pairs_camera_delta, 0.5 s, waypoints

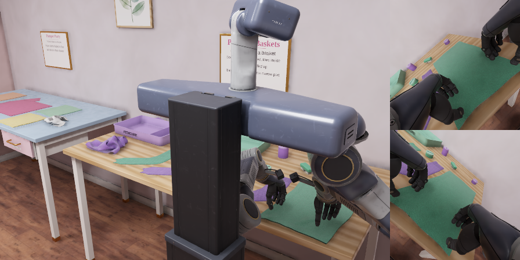R 424 301 1207, -4 94 35, 51 -28 81, 34, tips 15 22 125, 21 71 125, 4 71 125, -12 72 122, -27 74 109. L 298 273 1311, 7 96 27, -77 22 -60, 34, tips 15 -22 125, 21 -71 125, 4 -71 125, -12 -72 122, -27 -74 109. Base. Camera 751, -2 -95 -32

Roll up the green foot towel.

R: position x=-2 y=+11 z=+6 rotation rx=+0.1 ry=+0.1 rz=+0.0 grip=+1 thumb thumb_x=+0 thumb_y=+0 thumb_z=+0 index index_x=+0 index_y=+0 index_z=+0 middle middle_x=+0 middle_y=+0 middle_z=+0 little little_x=+0 little_y=+0 little_z=+0 | L: position x=+1 y=+7 z=+1 rotation rx=+0.2 ry=+0.0 rz=+0.0 grip=+1 thumb thumb_x=+0 thumb_y=+0 thumb_z=+0 index index_x=+0 index_y=+0 index_z=+0 middle middle_x=+0 middle_y=+0 middle_z=+0 little little_x=+0 little_y=+0 little_z=+0 | base forward=+0 left=+0 turn_left=+0.0
